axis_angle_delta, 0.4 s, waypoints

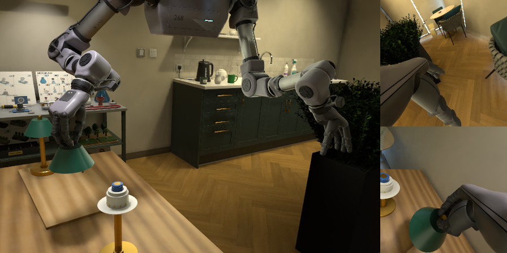R 283 -452 1034, 1 -1 -100, 62 -79 2, 7, tips 15 37 123, 21 58 125, 5 60 125, -12 43 55, -28 40 51. L 534 282 1016, 19 -4 -98, 8 -100 5, 96, tips 15 12 123, 26 -105 124, 5 -106 125, -16 -106 122, -40 -102 103. Base. Camera 1093 -501 1303, -86 43 -27, 43 90 5

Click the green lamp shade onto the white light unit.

right position: 10.8 5.4 3.4; rotation: -0.02 -0.01 1.00 28.7; gripper: 0.0; thumb: 0.2 1.6 -0.6; index: -0.1 -0.7 -0.3; middle: 0.0 -1.0 -0.4; ring: 0.0 0.0 0.0; little: 0.0 0.0 0.0
left position: 0.0 0.0 0.0; rotation: -0.92 -0.38 -0.04 0.1
base: 0.0 0.0 0.0
